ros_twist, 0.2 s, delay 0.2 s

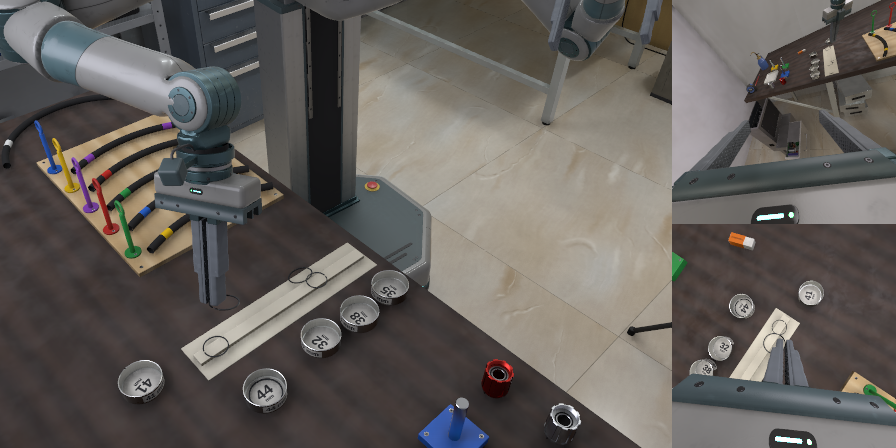R 523 -626 66, 25 -23 -94, -86 -50 -11, 5. L 579 71 250, 45 -76 -47, -89 -32 -33, 128. Camera 1058 -833 687, -59 46 -67, 61 79 0

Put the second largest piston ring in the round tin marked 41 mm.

right_twist: {linear: {x: 0.019, y: -0.129, z: 0.000}, angular: {x: -0.41, y: 0.48, z: 0.38}}
right_gripper: {position: 0.006}
left_twist: {linear: {x: 0.000, y: 0.000, z: 0.000}, angular: {x: 0.00, y: 0.00, z: 0.00}}
left_gripper: {position: 0.128}
